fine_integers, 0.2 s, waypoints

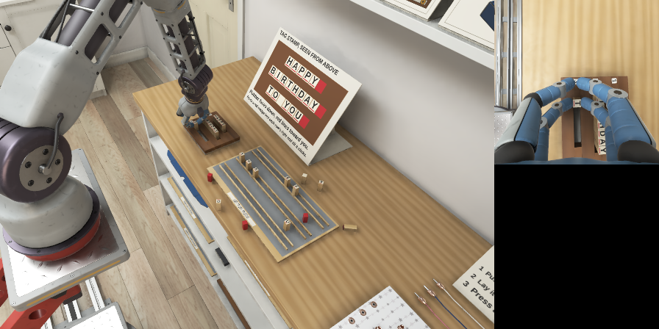R 668 376 53, 8 43 -90, 100 0 9, 1, tips 18 -9 145, 18 8 145, -18 13 147, -18 -13 146. Base. Camera 294 -554 834, 38 59 -72, 85 -53 1
66820,37622,5253,-19882,-20235,-5485,131,1842,-945,14516,1842,786,14483,-1842,1311,14669,-1842,-1303,14596,0,0,0

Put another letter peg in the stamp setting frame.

66805,37597,5454,-19909,-20352,-5733,1653,1842,-1574,14645,1842,1653,14650,-1842,1702,14680,-1842,-1673,14669,4,3,0
